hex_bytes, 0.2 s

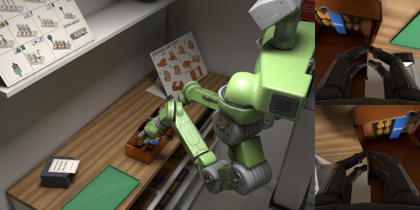R 17 968 1309, -54 77 33, -59 -6 -80, 0, tips 19 -6 146, 18 8 146, -18 8 146, -18 -6 146. L -75 968 1148, -55 78 30, -40 7 -91, 0, tips 19 7 146, 18 -7 146, -18 -6 146, -18 8 146. Base. Camera 1961, 0 57 82, 100 0 0

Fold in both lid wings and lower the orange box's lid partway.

8EE7D18557CD54C7A1FFF8008008008008008008008008008008008008F383385385655C85AFFF800800800800800800800800800800800800800800800
